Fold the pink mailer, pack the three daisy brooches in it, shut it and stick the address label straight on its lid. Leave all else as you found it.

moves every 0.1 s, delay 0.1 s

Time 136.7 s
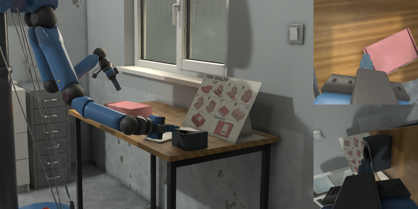C510 R521612732585517551485598491000e408582747 L446602918546588507516500401000e357589881

R493464496
R492466496
R495479497
hold
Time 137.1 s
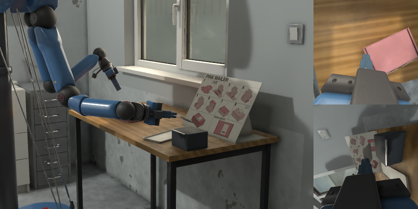C510 R518599730585518550485598491000e404584748 L446602918546588507516500401000e357589881

hold
hold
R494500515500499500500
R487500532
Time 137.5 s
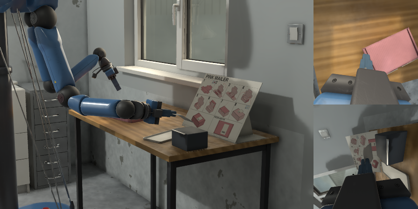C510 R517599732584518551485598491000e403584749 L446602918546588507516500401000e357589881

R483500542500498499500
R482500547
R481501550500498500500
R480501551500497500500
